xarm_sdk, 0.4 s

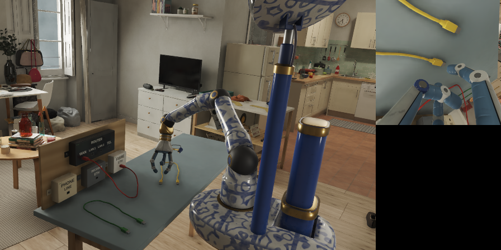R 495 -154 57, -15 40 -90, -31 85 43, 38, tips 0 28 103, 23 13 147, -23 13 147. Base. Camera -215 1099 710, 41 -87 -27, -89 -44 8
arm.set_servo_cartesian([494.9, -154.1, 57.1, 154.5, -0.1, -159.6])
arm.set_gripper_position(228)
arm.move_thumb(0.0, 28.2, 102.5)
arm.move_index(22.7, 13.3, 146.9)
arm.move_middle(-23.1, 13.1, 146.6)
base.move(0.0, 0.0, 0.0)

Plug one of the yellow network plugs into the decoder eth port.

arm.set_servo_cartesian([491.6, -154.6, 28.1, 155.0, -0.3, -157.7])
arm.move_thumb(0.0, 28.3, 102.1)
arm.move_index(23.2, 13.9, 147.4)
base.move(0.1, 0.0, 0.0)
